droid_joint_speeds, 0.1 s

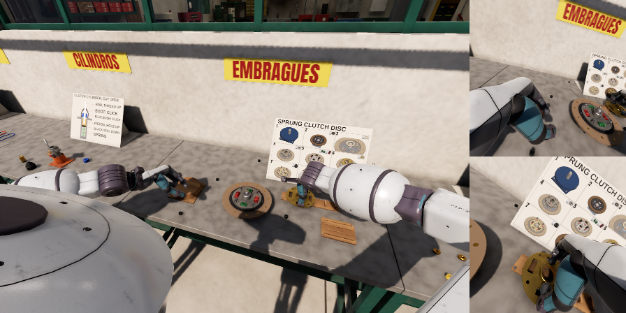R joints 136 53 -121 102 55 -50 72, 829 -289 22, 4 0 -100, 100 -9 4, 30, tips 24 23 134, 24 94 137, 9 54 93. L joints 98 75 -73 130 52 -39 95, 667 181 121, 13 -69 -71, -98 -19 0, 15, tips 22 -33 153, 23 -83 155, 8 -55 92. Torso joints 369. Base. Camera 113 -175 704, 80 20 -57, 23 -97 -2

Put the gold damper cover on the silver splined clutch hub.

[0.00, 0.01, 0.00, 0.00, -0.01, 0.01, 0.00, 0.75, 0.000, 0.000, 0.000, 0.000, 0.000, 0.000, 0.000, 0.000, 0.000, 0.00, 0.00, 0.00, 0.00, 0.00, -0.01, 0.00, 0.88, 0.000, 0.000, 0.000, 0.000, 0.000, 0.000, 0.000, 0.000, 0.000, -0.001, 0.000, 0.000, 0.00]
